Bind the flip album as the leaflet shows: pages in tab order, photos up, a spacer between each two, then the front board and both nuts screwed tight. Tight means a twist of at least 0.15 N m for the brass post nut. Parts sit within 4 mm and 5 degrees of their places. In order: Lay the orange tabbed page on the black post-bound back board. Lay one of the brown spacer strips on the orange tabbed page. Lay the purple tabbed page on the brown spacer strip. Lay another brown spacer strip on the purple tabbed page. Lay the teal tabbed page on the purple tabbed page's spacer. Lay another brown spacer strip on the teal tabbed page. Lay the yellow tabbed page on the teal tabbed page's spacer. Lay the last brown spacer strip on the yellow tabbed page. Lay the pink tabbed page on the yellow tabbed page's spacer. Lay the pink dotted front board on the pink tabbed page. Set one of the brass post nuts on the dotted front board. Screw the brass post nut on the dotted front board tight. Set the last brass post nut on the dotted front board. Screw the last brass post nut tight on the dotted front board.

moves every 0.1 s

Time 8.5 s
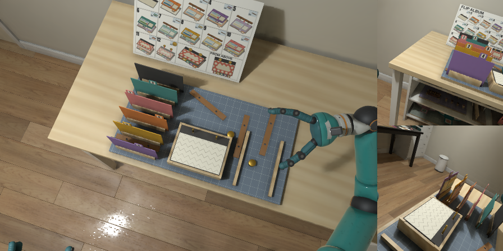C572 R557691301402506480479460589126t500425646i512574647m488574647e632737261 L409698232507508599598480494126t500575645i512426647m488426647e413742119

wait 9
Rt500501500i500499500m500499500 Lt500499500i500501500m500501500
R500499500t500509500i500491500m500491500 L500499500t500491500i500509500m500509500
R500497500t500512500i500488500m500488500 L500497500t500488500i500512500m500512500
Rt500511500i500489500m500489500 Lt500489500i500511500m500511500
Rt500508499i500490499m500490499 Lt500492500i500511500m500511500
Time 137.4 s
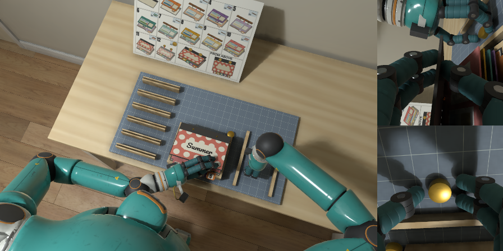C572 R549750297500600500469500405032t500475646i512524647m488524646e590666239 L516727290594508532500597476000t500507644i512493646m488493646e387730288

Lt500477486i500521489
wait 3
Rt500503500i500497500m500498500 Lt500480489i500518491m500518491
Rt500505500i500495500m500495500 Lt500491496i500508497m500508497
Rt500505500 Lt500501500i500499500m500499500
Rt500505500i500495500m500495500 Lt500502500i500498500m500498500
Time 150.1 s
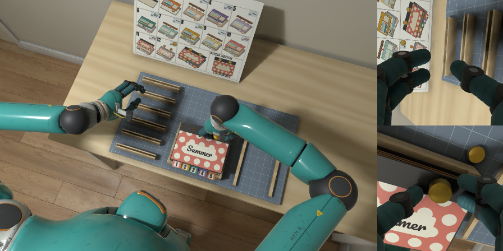C572 R519732315500600500598500520035t500474646i512526647m488526646e574663265 L459714340554564555480573434020t500519646i512482647m488482647e352678307

R500500500500442500500
R500500500500442500500
R501500500500443500500
R501500500500443500500
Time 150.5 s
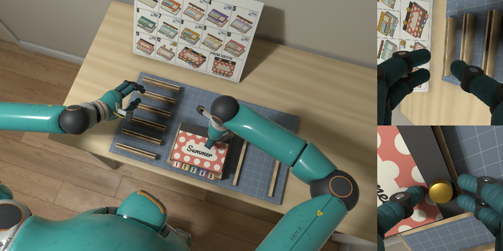C572 R519732315500600500549500587035t500474646i512526647m488526646e574662265 L459714340554564555480573434020t500519646i512482647m488482647e352678307

R501500500500442500500
R500500500499442500500
R500500500499443499500
R500500500500443499500e500496501
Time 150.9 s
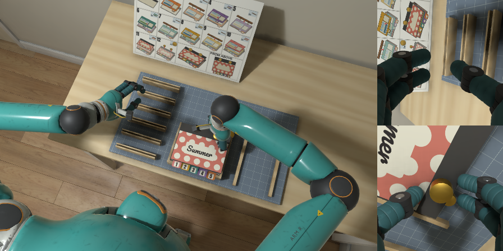C572 R519732315501600500466500594035t500474646i512526647m488526646e574662265 L459714340554564555480573434020t500519646i512482647m488482647e352678307

R501500500500446500500
R501500500500466500500
R500500500500488500500
hold
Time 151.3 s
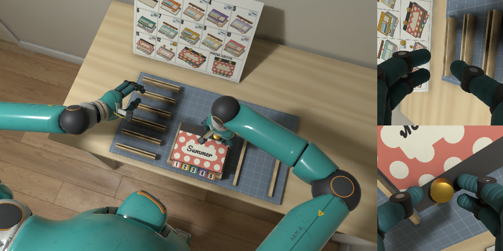C572 R519732315500600501432500573035t500474646i512526647m488526646e574661265 L459714340554564555480573434020t500519646i512482647m488482647e352678307

hold
Rt500506500i500495500m500495500
R500500501
R500500501500501500500t500506500i500495500
R500500500500502500500t500506500i500495500m500496500
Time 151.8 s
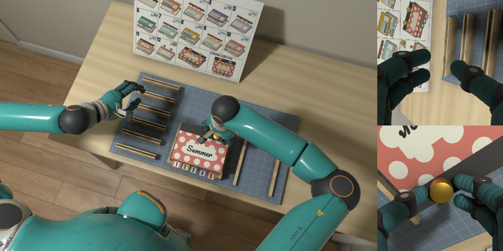C572 R519732315500600500432500573025t500479646i512521647m488521646e574661265 L459714340554564555480573434020t500519646i512482647m488482647e352678307

Rt500506500i500495500m500496500
R500500500500502500500t500506500i500495500m500496500
R499500500500506500500t500500499i500494499m500496500
R499500501500513500500t500499499i500499499m500496500
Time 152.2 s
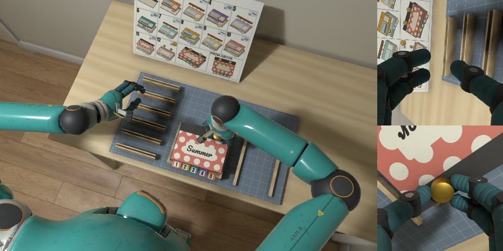C572 R519732315500600500436500577018t500482646i512517647m488517646e574661265 L459714340554564555480573434020t500519646i512482647m488482647e352678307

R499500500500527500500m500495500
R500500500500541500500i500501500m500495500
R500500500500549500500i500499500m500499500
R500500500501554501500t500505498i500496499m500498498e500499499
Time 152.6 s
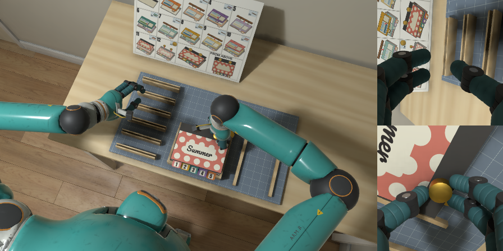C572 R519732315501600500485500599019t500480646i512517647m488515647e573662265 L459714340554564555480573434020t500519646i512482647m488482647e352678307

R499500500501556500500t500509497i500494498m500495497
R499499500500556500500t500510497i500494498m500494497
R499500501500556500500
R500499501501556500500
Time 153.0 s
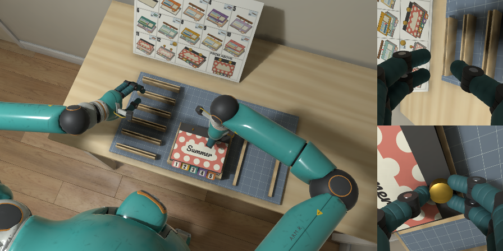C572 R519733315500600499555500584016t500482645i512516646m488514646e573662265 L459714340554564555480573434020t500519646i512482647m488482647e352678307

R500499501501556500500
R500499501501557500500e500499500
R501500502501557500500
R501500502500556500500
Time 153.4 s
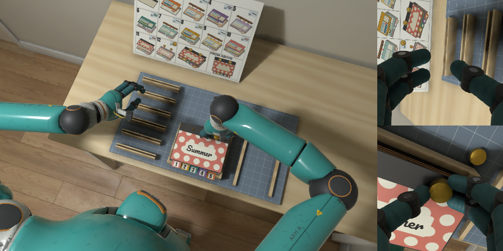C572 R518732315500600500600500505016t500482645i512516646m488514646e573662265 L459714340554564555480573434020t500519646i512482647m488482647e352678307

R501500502500556500500
R501500502501556500500
R502500501501556500500e501498500
R502500501500557500500
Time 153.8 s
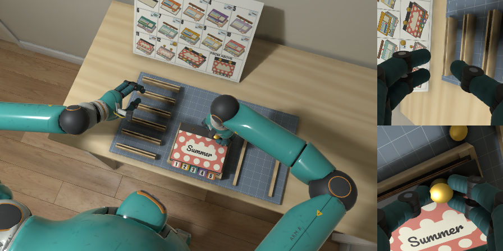C572 R518732315499600500571501430016t500482645i512516646m488515646e574663265 L459714340554564555480573434020t500519646i512482647m488482647e352678307

R502500501500557500500
R502500501500556499500
R502500500500556499500
R502499500500557500500
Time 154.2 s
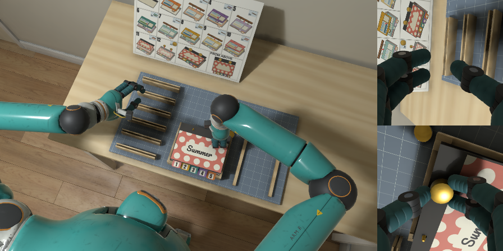C572 R519732315500600500495500400016t500483645i512516646m488515646e574664265 L459714340554564555480573434020t500519646i512482647m488482647e352678307

R502499500500557500500
R502499500500556500500e500499499
R502499499500556500500
R501499499500556500500 L500500500
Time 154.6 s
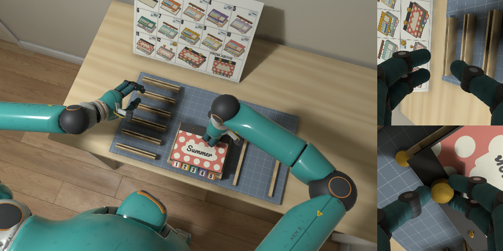C572 R519732315500600500430500429016t500483645i512516646m488515646e574664265 L459714341554564555480573434020t500519646i512482647m488482647e352677307

R501500499500556500500
R501500499500556500500
R500500499501556500500t500504498i500495498m500495499
R500500499501553500500t500505498e501499500
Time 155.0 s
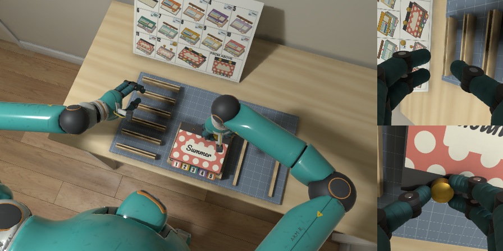C572 R519732315500600500401500515016t500483645i512516646m488515646e574666264 L459714341554564555480573434020t500519646i512482647m488482647e352678307

R500500499500533500500t500505498
R500500500500512500500
hold
hold
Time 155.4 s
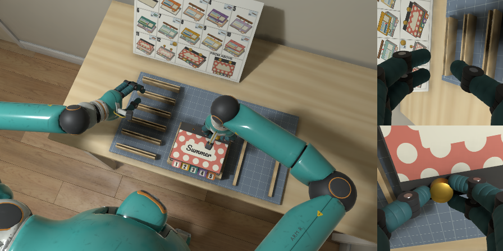C572 R519732315501600500410500543016t500482645i512516646m488515646e574665265 L459714341554564555480573434020t500519646i512482647m488482647e352678307

R500500500500498501500t500504499i500496499m500496499
R500500500500493500500t500501500i500499500m500499500
R500500500500480500500t500499500i500501500m500501500
R500500500499466500500t500498500i500502500m500502500
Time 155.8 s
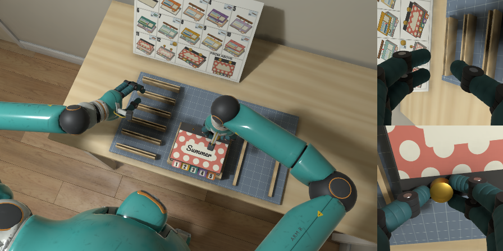C572 R519732315500600501405500530018t500481646i512517647m488515647e574665265 L459714341554564555480573434020t500519646i512482647m488482647e352678307

R500500500499454500500t500497500i500503500m500504500
R500500500500447500500t500496500i500504500m500505500
R500500500500443500500t500493500i500507500m500510500
R500500501500442500500t500493500i500505500m500508500
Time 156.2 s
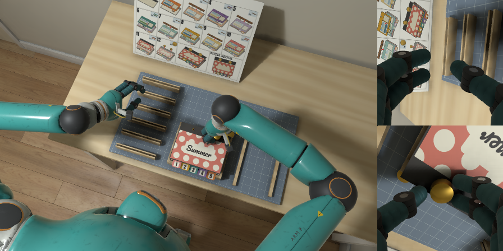C572 R519732315500600500410500457028t500477646i512522647m488521647e574665265 L459714340554564555480573434020t500519646i512482647m488482647e352678307

R500500501500443500500t500496500m500505500
R500500500500443500500t500499500e499495501
R500500500500442500500i500501500
R500500500500442499500
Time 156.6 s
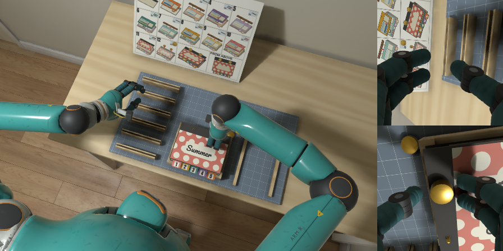C572 R519732315499600500474500403035t500473646i512525647m488526647e574663265 L459714341554564555480573434020t500519646i512482647m488482647e352678307

R499500500500443499500
R499500500500443500500
R499500500499442500500
R500500500499442500500
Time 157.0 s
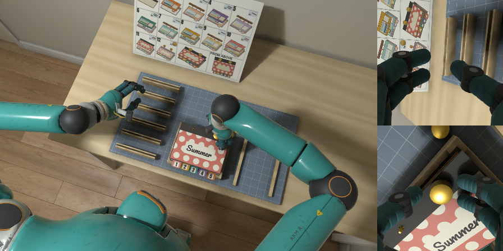C572 R519732315500600500556500417035t500473646i512525647m488526647e573663265 L459714340554564555480573434020t500519646i512482647m488482647e352678307

R500500500500443500500
R500500499500443500500
R500500499500442500500
R500500500500442500500e499495500
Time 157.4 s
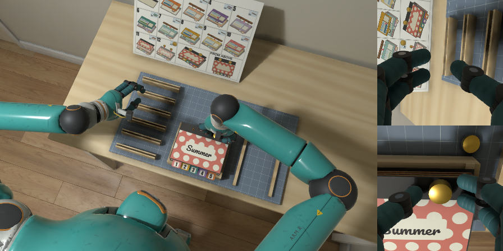C572 R519732315500600500599500488035t500473646i512525647m488526647e573663265 L459714340554564555480573434020t500519646i512482647m488482647e352678307

R500500500500443500500
R500500499500443500500
R500501499499443500500
R501500500500442500500
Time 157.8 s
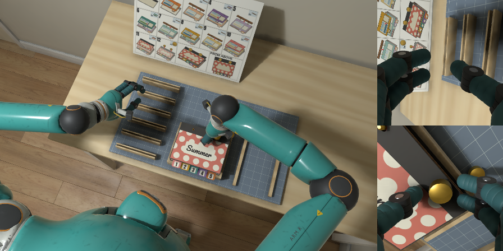C572 R519732315500600500581500559035t500473646i512525647m488526647e573662265 L459714340554564555480573434020t500519646i512482647m488482647e352678307

R500500500500442500500
R500500500500443499500
R500500500500443499500t500501500
R501500500500442500500
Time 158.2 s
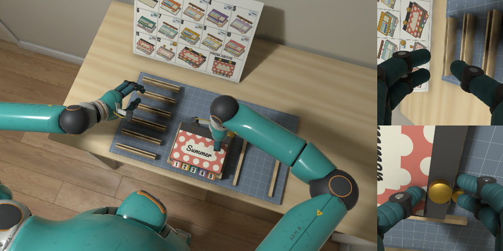C572 R519732315501600500498500600035t500473646i512525647m488526647e573662265 L459714340554564555480573434020t500519646i512482647m488482647e352677307

R501500500499442500500
R501500500499447500500
R500500500500467500500
R500500500500488500500
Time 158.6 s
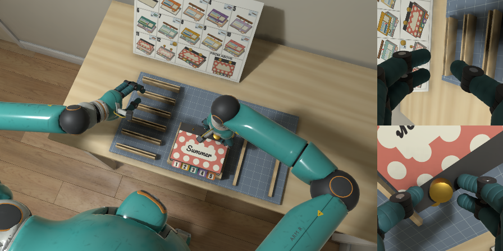C572 R519732315500600500433500575034t500474646i512526647m488526647e574662265 L459714341554564555480573434020t500519646i512482647m488482647e352677307

Rt500499500
R500500501500500500500
hold
R500500500t500505500i500496500m500496500
R501500500i500495500m500495500
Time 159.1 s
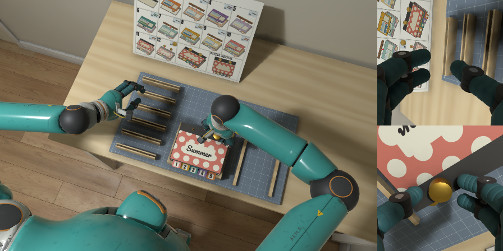C572 R519732315500600500432500573034t500474646i512525647m488525647e574662265 L459714340554564555480573434020t500519646i512482647m488482647e352677307

R501500500500501500500t500505500i500495500m500495500
Rt500505500i500495500m500495500
R500500500500502500500t500505500i500495500m500495500
Rt500505500i500495500m500495500
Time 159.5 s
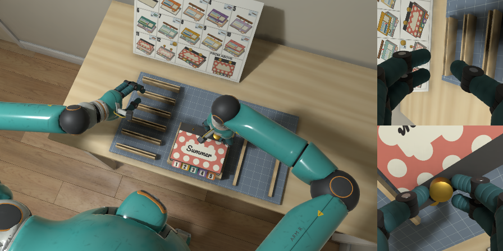C572 R519732315500600500433500574021t500481646i512519647m488519647e574662265 L459714340554564555480573434020t500519646i512482647m488482647e352677307

R500500500500502500500t500501500i500495500m500495500
R500500500500506500500i500500499m500495500e500496501
R500500500500513500500m500495500
R500500500500527500500t500504499i500497499m500499499
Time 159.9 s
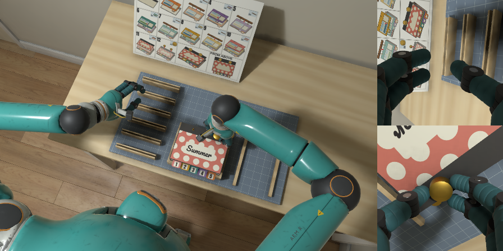C572 R519732315500600500439500579018t500481646i512518647m488515647e574661265 L459714340554564555480573434020t500519646i512482647m488482647e352678307

R499500500500540500500t500507498i500493499m500498499
R499500500500549500500t500510497i500492498m500496498
R499500500501554500500t500509497
R499500500501556500500i500493498
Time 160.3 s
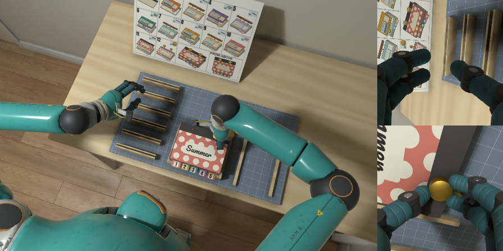C572 R519732315500600500506500600016t500482646i512517647m488513646e574662265 L459714340554564555480573434020t500519646i512482647m488482647e352678307

R500500501500556500500t500509497i500492498
R500500502500556500500t500510496m500496498e499499501
R500500502501557500500
R500500502501557500500
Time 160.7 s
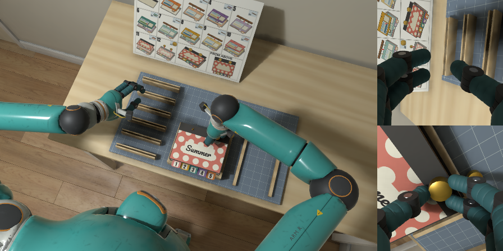C572 R519732315500600499578500562016t500482646i512516647m488513646e573662265 L459714340554564555480573434020t500519646i512482647m488482647e352678307

R500500503501557500500
R501500503501556500500
R501500503501556500500
R502500503501557500500e499498500
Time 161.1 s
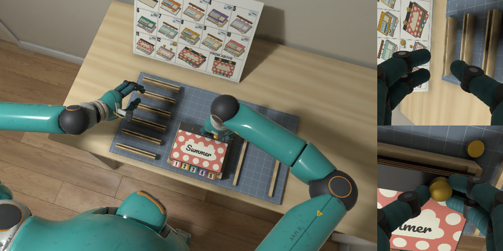C572 R518732315499600499599500484016t500482646i512516647m488513646e573663265 L459714340554564555480573434020t500519646i512482647m488482647e352678307

R502500503500557499500
R503500502500556499500
R502501501501556500500
R503501501501557500500
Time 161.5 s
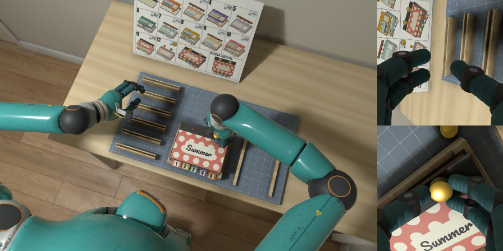C572 R518732315500600500554500416016t500482645i512516647m488514646e573663265 L459714340554564555480573434020t500519646i512482647m488482647e352677307

R503500502500557500500
R503500501500556500500
R503500501500556500500e501499499
R504500500500557499500
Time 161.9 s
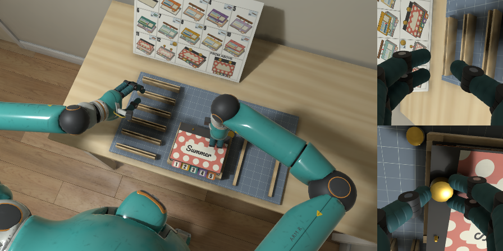C572 R518732315499600500484500401016t500483645i512517647m488514646e573664265 L459714340554564555480573434020t500519646i512482647m488482647e352677307

R503500500500557499500
R503500500500556500500
R503500499500556500500
R502500499500557500500
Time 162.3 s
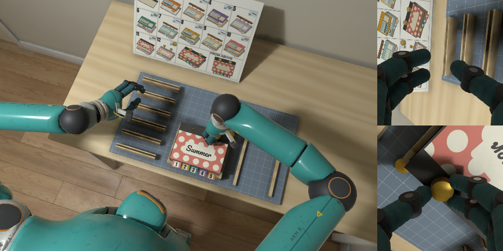C572 R519732316499600500416499446016t500483645i512517647m488515646e574665265 L459714341554564555480573434020t500519646i512482647m488482647e352677307

R502501499500556500500t500508497i500490496e501499500
R501500499500556500500i500491496
R501500499500553499500
R500500499500533500500
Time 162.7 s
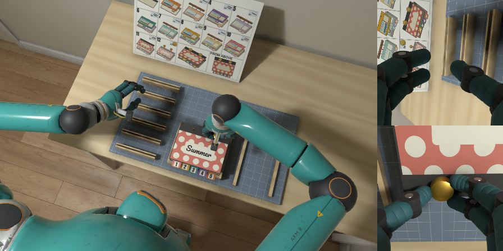C572 R519732315500600500406500535016t500483645i512517647m488515646e574665265 L459714341554564555480573434020t500519646i512482647m488482647e352678307

R500500499500512500500
hold
hold
R500500500500498500500t500506498i500493498m500496499
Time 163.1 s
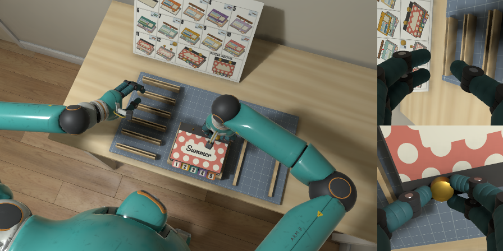C572 R519732315500600500410500544016t500483645i512517646m488514646e574665265 L459714341554564555480573434020t500519646i512482647m488482647e352678307

R500500500500493500500t500502500i500498500m500499500
R500500500500480500500t500499500i500501500m500501500
R500500500500466500500t500498500i500502500m500502500
R500500500500454500500t500497500i500503500m500504500
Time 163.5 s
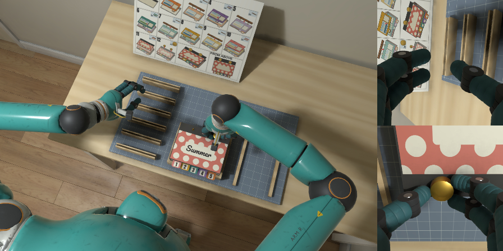C572 R519732315500600500401500517019t500481646i512519647m488516646e574665265 L459714341554564555480573434020t500519646i512482647m488482647e352678307

R500500500500446500500t500496500i500504500m500505500
R500500500500443500500t500493500i500507500m500509500
R500500500500443500500i500508500
R500500501500443500500i500507499
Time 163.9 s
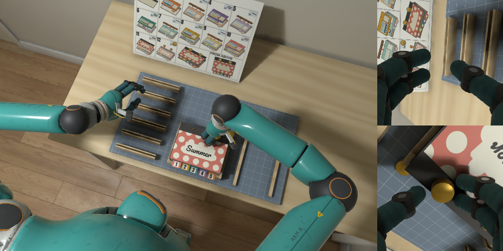C572 R519732315499600500420500440032t500475646i512526647m488524646e574665264 L459714340554564555480573434020t500519646i512482647m488482647e352678307

R500500501500442499500i500503499m500502500e499495502
R499500500500442499500i500499500
R499500500500442500500i500497500
R500500500499443500500
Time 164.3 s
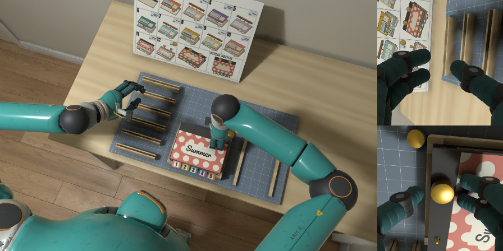C572 R519732316500600500494500400035t500474646i512527646m488525646e574663265 L459714341554564555480573434020t500519646i512482647m488482647e352678307

R500500500499443500500i500498500
R499500500500442500500
R499500500500442500500
R500500500500443500500
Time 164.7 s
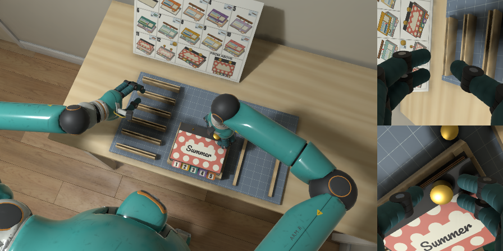C572 R519732316500600500572500430035t500474646i512526646m488525646e573663265 L459714341554564555480573434020t500519646i512482647m488482647e352678307

R500500499500443500500
R500500499500442500500e499495500
R500500500500442500500
R500500500500443500500
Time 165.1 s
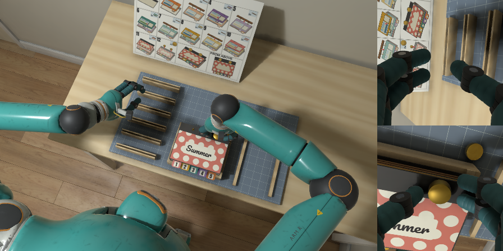C572 R519732315500600500600500508034t500474646i512525646m488525646e573662265 L459714341554564555480573434020t500519646i512482647m488482647e352677307

R500501499500443500500
R500500499500442500500
R501500500500442499500
R501500500500442499500
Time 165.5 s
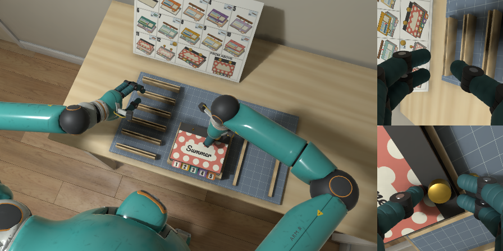C572 R519732315500600500559500581034t500474646i512525646m488525646e573662265 L459714340554564555480573434020t500519646i512482647m488482647e352678307

R500500500499443500500t500499500
R501500500499443500500
R501500500500442500500
R500500500500442500500
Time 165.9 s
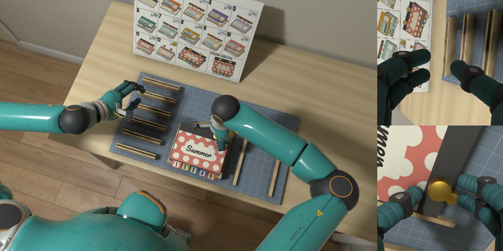C572 R519732315500600500477500597035t500473646i512525646m488525646e574662265 L459714341554564555480573434020t500519646i512482647m488482647e352678307

R500500500500447500500e500496501
R500500501500467500500
R500500500500488500500
R500500500500498500500
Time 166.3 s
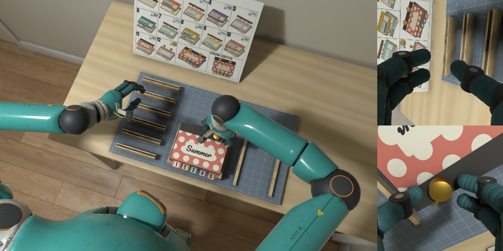C572 R519732315500600500432500574035t500473646i512525646m488525646e574661265 L459714341554564555480573434020t500519646i512482647m488482647e352678307

hold
R500500500t500504500i500496500m500496500
R500500500t500505500
R500500500500501500500t500505500i500496500m500496500
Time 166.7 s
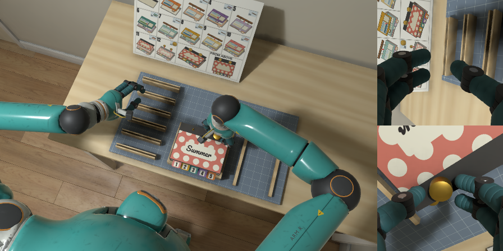C572 R519732315500600500433500574028t500477646i512522646m488522646e574661265 L459714341554564555480573434020t500519646i512482647m488482647e352678307

Rt500505500i500496500m500496500
R500500499500501500500t500505500i500496500m500496500
R500500499500502500500t500505500i500496500m500496500
R500500500500503500500t500505500i500496500m500496500
